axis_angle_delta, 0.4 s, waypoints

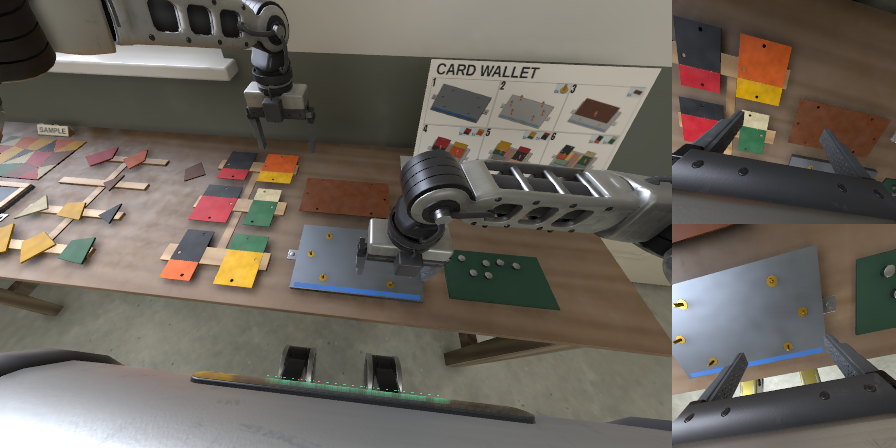R 292 -79 55, 0 0 -100, -1 -100 0, 106. L 551 162 124, -1 0 -100, -2 -100 0, 106. Base. Head 5 54. Camera 113 7 433, 59 6 -81, 10 -100 0

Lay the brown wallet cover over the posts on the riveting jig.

right position: 6.1 3.3 1.0; rotation: -0.58 0.35 0.73 0.2
left position: 2.3 -9.2 -1.4; rotation: -0.42 -0.90 0.10 0.2
base: 0.0 0.0 0.0
head: -0.1 -0.1
